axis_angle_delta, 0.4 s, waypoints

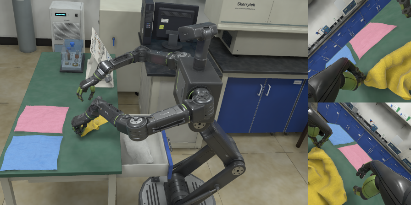R 595 -207 896, 11 3 -99, 95 27 12, 29, tips 15 25 124, 24 69 125, 7 69 125, -10 40 66, -21 39 60. L 613 25 833, 0 -1 -100, -99 17 -1, 0, tips 14 -41 124, 26 -46 124, 7 -47 126, -10 -43 56, -22 -42 51. Base. Camera 486 1371 1918, -15 -82 -55, -99 12 9

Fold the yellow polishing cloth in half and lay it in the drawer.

right position: -2.0 1.5 0.0; rotation: 0.12 -0.28 0.95 4.6; gripper: 2.9; thumb: 0.0 0.0 0.0; index: 0.0 -0.1 0.0; middle: 0.0 0.0 0.0; little: 0.0 0.0 0.0
left position: -1.4 2.5 0.0; rotation: 0.20 0.00 -0.98 1.8; thumb: 0.5 -2.9 -1.4; index: -0.7 1.3 -0.6; middle: -0.3 1.4 -0.9; ring: 0.0 0.0 0.0; little: 0.0 0.0 0.0
base: 0.0 0.0 0.0
